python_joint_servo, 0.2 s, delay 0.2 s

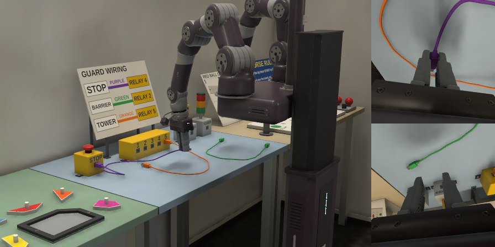R joints 19 0 72 91 -52 -4 42, 395 -289 168, 33 -5 -94, 14 99 -1, 34. L joints -23 31 68 59 15 26 -99, 381 28 74, -9 -9 -99, 95 -31 -6, 15. Torso joints 830. Base. Camera -800 1647 640, 57 -79 -23, -81 -59 1
right.servo_j([0.326, 0.009, 1.248, 1.592, -0.916, -0.070, 0.736])
right.gripper.move(0.034)
left.servo_j([-0.393, 0.532, 1.184, 1.033, 0.267, 0.460, -1.734])
left.gripper.move(0.015)
torso.move(0.830)
base.move(0.000, 0.000, 0.000)

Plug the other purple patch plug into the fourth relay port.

left.servo_j([-0.436, 0.553, 1.117, 1.074, 0.229, 0.343, -1.190])
left.gripper.move(0.000)
